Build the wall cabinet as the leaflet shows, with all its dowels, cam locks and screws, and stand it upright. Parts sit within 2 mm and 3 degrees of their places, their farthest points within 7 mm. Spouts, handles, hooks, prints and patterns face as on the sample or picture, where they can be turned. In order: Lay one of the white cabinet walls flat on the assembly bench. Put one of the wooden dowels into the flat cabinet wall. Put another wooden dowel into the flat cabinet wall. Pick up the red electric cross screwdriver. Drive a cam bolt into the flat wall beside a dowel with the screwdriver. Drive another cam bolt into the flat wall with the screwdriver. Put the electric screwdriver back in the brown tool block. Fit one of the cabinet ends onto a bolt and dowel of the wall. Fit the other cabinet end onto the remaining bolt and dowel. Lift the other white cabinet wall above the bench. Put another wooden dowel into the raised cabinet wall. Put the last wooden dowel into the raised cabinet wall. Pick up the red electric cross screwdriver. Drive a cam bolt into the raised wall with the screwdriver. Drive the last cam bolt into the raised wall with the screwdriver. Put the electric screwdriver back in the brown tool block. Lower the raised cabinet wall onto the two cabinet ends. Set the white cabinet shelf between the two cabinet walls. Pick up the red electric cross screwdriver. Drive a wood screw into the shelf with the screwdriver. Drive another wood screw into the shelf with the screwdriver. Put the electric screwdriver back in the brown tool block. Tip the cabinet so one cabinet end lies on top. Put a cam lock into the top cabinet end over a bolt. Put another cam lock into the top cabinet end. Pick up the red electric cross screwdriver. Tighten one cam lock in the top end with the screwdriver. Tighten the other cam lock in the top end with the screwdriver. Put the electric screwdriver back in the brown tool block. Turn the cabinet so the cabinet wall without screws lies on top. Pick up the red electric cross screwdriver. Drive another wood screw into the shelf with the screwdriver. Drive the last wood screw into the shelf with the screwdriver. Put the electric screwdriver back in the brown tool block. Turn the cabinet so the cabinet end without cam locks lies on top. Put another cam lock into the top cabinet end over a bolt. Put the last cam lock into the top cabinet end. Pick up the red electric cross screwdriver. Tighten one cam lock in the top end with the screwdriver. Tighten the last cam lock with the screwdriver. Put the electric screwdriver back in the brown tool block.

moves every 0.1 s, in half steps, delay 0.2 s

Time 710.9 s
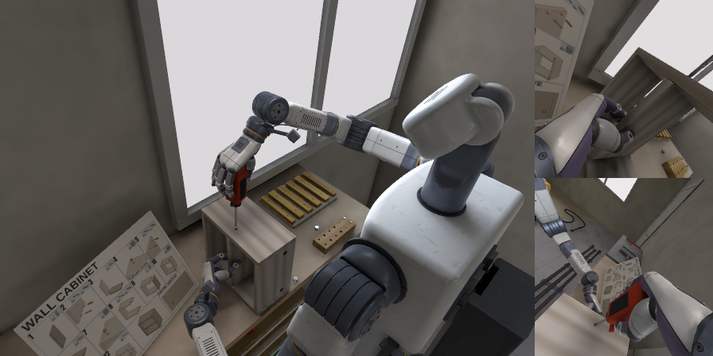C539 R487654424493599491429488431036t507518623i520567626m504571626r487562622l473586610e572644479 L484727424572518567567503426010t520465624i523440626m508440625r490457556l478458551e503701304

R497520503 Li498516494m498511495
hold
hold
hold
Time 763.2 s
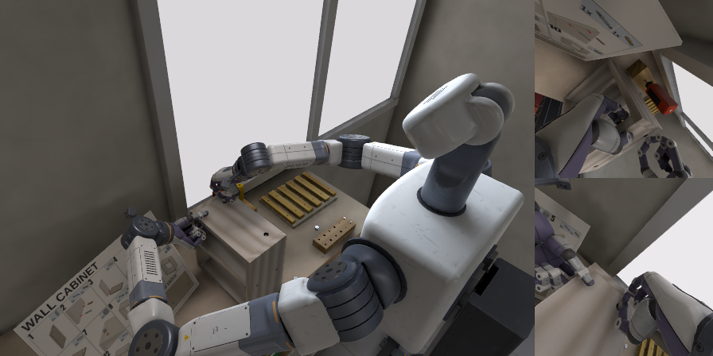C539 R476692454500600501419500558003t517534606i519558608m506545562r490543556l478542551e571657474 L463696438571494570496400495010t516467624i525442624m505442625r490457556l478458551e461668327

hold
hold
R498504501
Lt501463482m500510496
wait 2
R497504503
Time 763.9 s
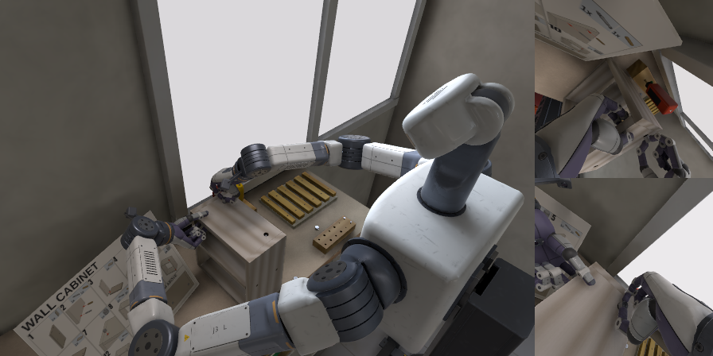C539 R476693454500600500419500558003t517534606i519558608m506545562r490543556l478542551e571657474 L463695438571494570496400495010t515467624i525442624m505442625r490457556l478458551e461668327

hold
R497504503
R497504503
hold
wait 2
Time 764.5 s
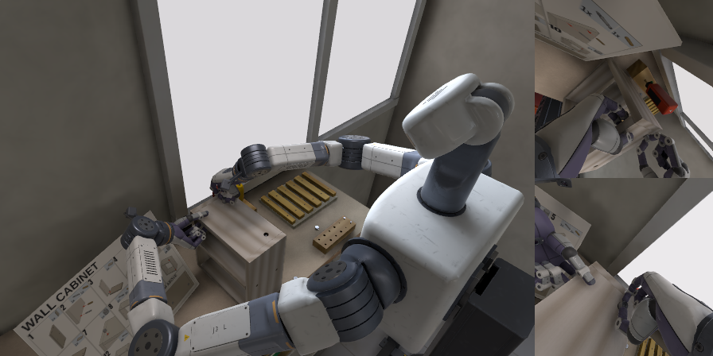C539 R476693454500600500419500558003t517534606i519558608m506545562r490543556l478542551e571658474 L463695438571494570496400495010t515467624i525442624m505442625r490457556l478458551e461668327

hold
R497504503
R495504504
hold
R496504501
R497504500
Rt501503499
R498504501
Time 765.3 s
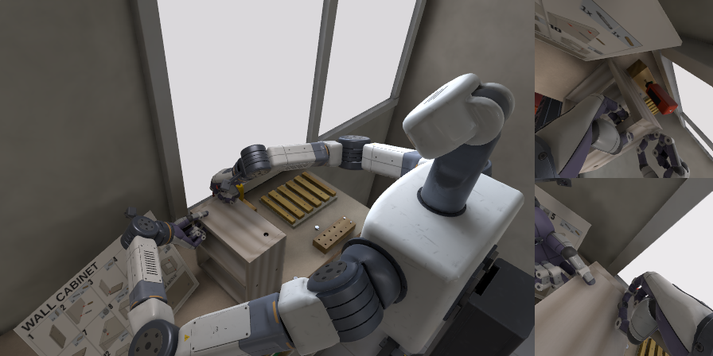C539 R476693454500600501419500558003t517534606i519558608m506545562r490543556l478542551e571658474 L463695438571494570496400495010t515467624i525442624m505442625r490457556l478458551e461668327

R500504503
R498504504
hold
R497504505
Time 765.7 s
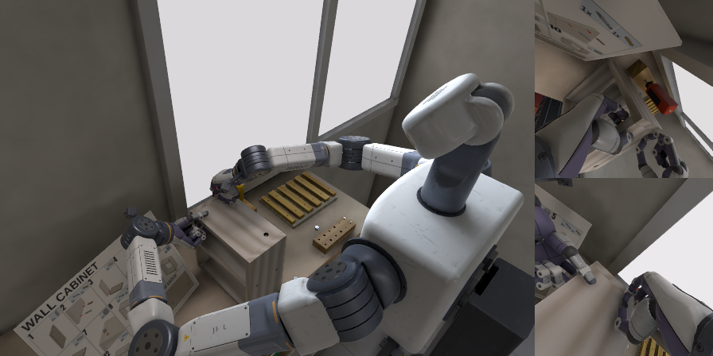C539 R476694454500600501419500558003t518533606i519558608m506545562r490543556l478542551e571658474 L463695438571494570496400495010t515467624i525442624m505442625r490457556l478458551e461668327

hold
hold
R497504503
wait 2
Rt500502499i500497498
Rt500499500i500499500 Lt500463482i498510496m501510495
Rt500498500i500502500
R498504504t500496500i500504500
hold
Ri500503500m500500501
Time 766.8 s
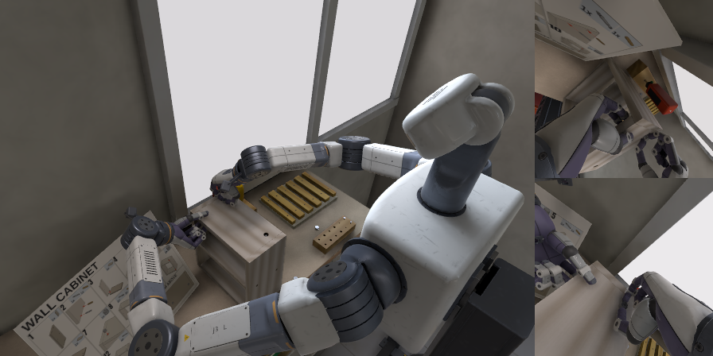C539 R476694454500600501419500558006t519532607i519559608m506545562r490543556l478542551e571658474 L463696438571494570496400496010t515467624i525442624m506442625r490457556l478458551e461668327

R496500501t500501500i500502500
R496498501i500502500
R497490503m500499501r500499501l500499501
R497482503i499500500m500499505r500499502
R495482504t499500500m500500506r500498506l500498505
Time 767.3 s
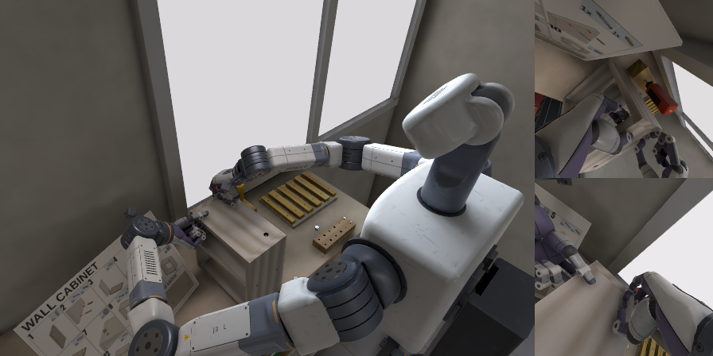C539 R476694454500600500419500558009t519530607i519563608m506545563r490543556l478542551e571658474 L463696438571494570496400496010t515468624i525442624m506442625r490457556l478458551e461668327

Rm500500506r500499504l500499504
Rm500500506r500497504l501498504
Rm500499504r500499505l501499504
Rm500499503
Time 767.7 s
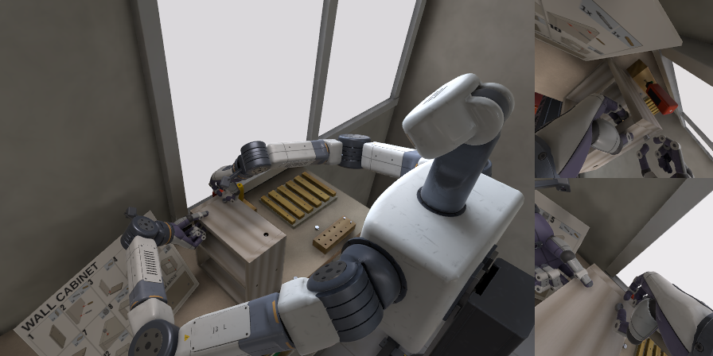C539 R476691454500600501419500558008t518530607i518563608m506544569r490541561l478540555e571657474 L463696438571494570496400496010t515468624i525442624m506442625r490457556l478458551e461668327

Rt500505500i501495500m500500502r500501503l500500503
hold
Ri501495500
Rt500502500i500495500
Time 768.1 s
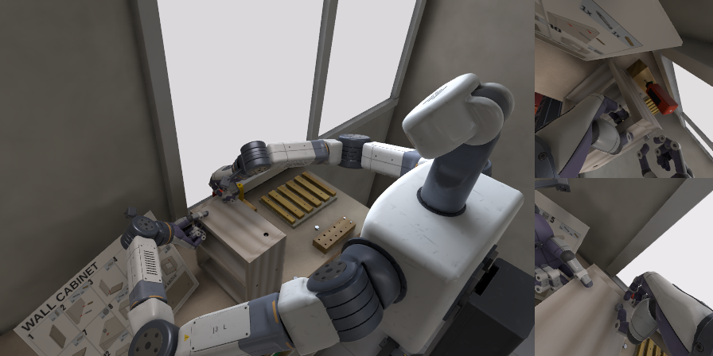C539 R476691454500600500419500558007t518531607i518562608m506543574r490540565l479539559e571657474 L463696438571494570496400496010t515468624i525442624m506442625r490457556l478458551e461668327

Ri500495500
Rt500502500i500495500
Rt500502500i501495500
Rt500503500
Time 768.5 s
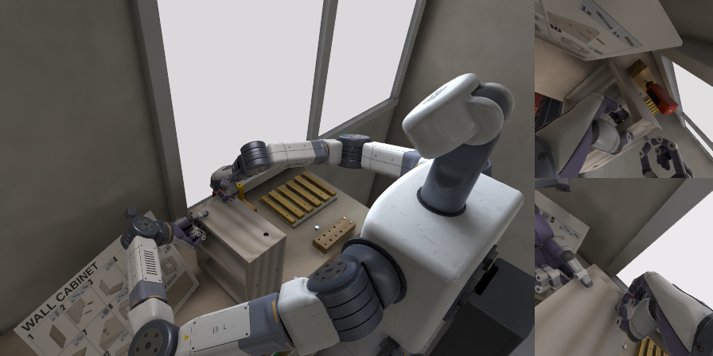C539 R476691454500600500419500558000t518536607i519556608m506544574r490540566l478539560e571657474 L463696438571494570496400496010t515468624i525442624m506442625r490457556l478458551e461668327

Rt500504500
Rt500504500
R497504503t500505500
R497508503t500502498i500497498m500500499r500500499l501501499
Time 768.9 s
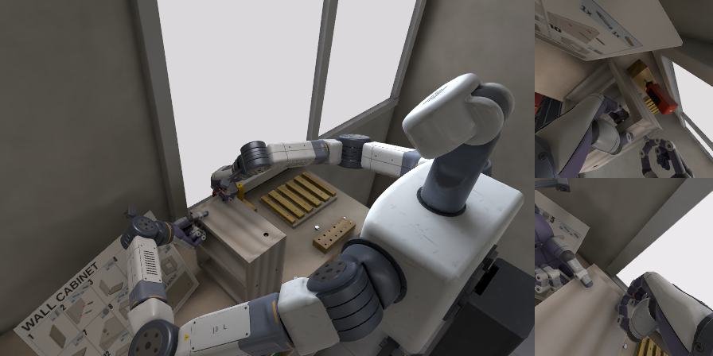C539 R476691454500600500419500558000t518538607i520551608m506544574r490540566l478539560e571657474 L463696438571494570496400496010t515468624i525442624m506442625r490457556l478458551e461668327

R498512501t500502498m500500497r500500497l501501498
R498514501l501500497 Lt501462481
R497514503m500500497r500500497l500500497
R497516503m500500497
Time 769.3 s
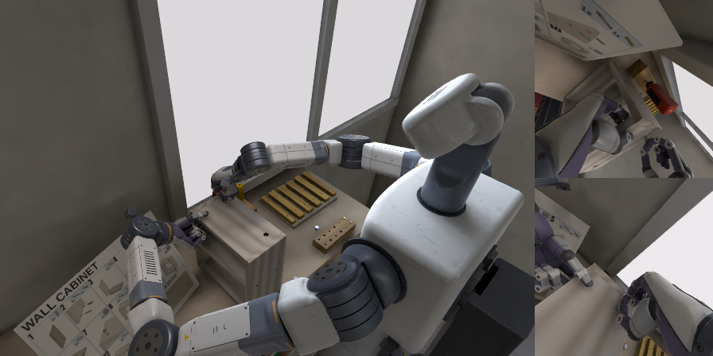C539 R476692454500600501419500558000t517540607i519551608m506544573r490541565l479539559e571657474 L463696438571494570496400496010t515468624i525442624m506442625r490457556l478458551e461668327

R497516503m500500497r500501498l500501498
R497514503t501508496i501493496
R497514503t502513492i503488492m500500498r500501498l500501498
Rt502515491i503486491m500500497r500501497l500501498
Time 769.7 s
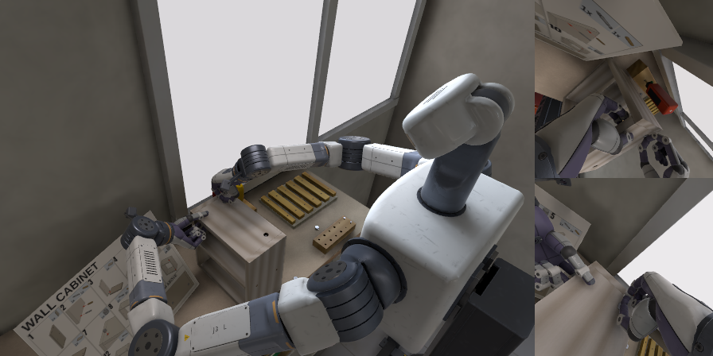C539 R476694454500600500419500558000t517540606i519551607m506544569r490541562l479540556e571658474 L463696438571494570496400496010t515468624i525442624m506442625r490457556l478458551e461668327

Rm500500497l500501498
Rm500500497r499501497l500501498
Ri503487491m500500497l500501498
Rm500501498
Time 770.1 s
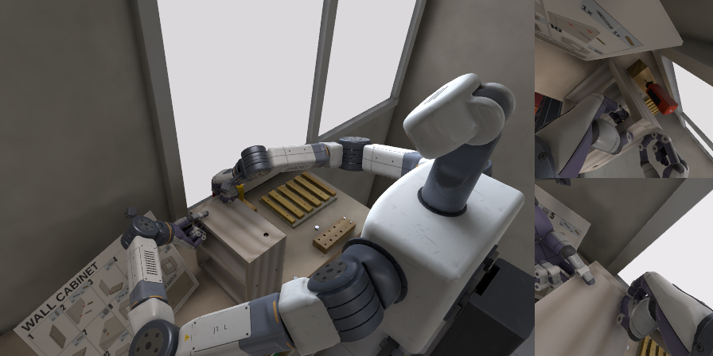C539 R476694454500600500419499558000t517540606i519550607m507544566r490542559l478541553e571659474 L463696438571494570496400496010t515467624i525442624m506442625r490457556l478458551e461668327

R501496502t502513492i502489492
R507466502t501503498i500499497m500501503r500498502l501498502e502478512
R532450507t500492500i498511500m500497506r500498507l501497504e520476525
R571460514t500487502i498515501m500499509r500499505l500498504e555486540
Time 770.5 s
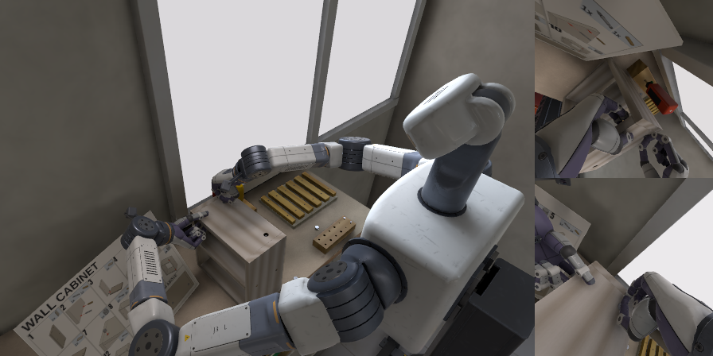C539 R476694454500600500419500558000t517541606i520550607m507545563r490542557l478542552e571659474 L463696438571494570496400496010t515468624i525442624m506442625r490457556l478458551e461668327

R606486518r500500503l500499503e587504548
R619498521t500494501m500501504r500500502e601510546
R620502519m500500502l501500502e607508541
R619504518t500500499r500500502
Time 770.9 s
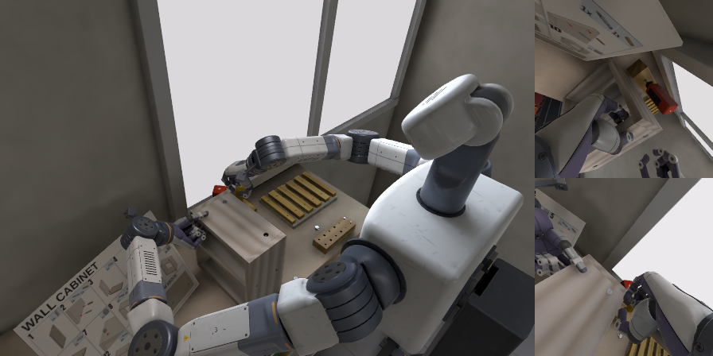C539 R488687456500600501419499558009t517530607i518564608m507543572r490541562l478539556e580656480 L463696438571494570496400496010t515468624i525442624m506442625r490457556l478458551e461668327

R615516510499504498500r500500502l501500502
R612534500499508498500r500500502l500500502
R595558486499514498500
R569582471499520498500
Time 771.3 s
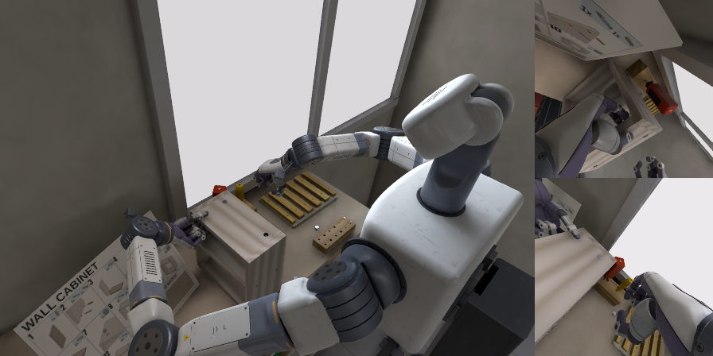C539 R512687459500600501419499559011t517529607i518566608m507543574r490540565l479539558e602658487 L463696438571494570496400496010t515468624i525442624m506442625r490457556l478458551e461668327

R544600459499524498500e519554476
R524610451499526498500e496564467
R516610448500526500500e487568459
R515610449500526500500e484572453
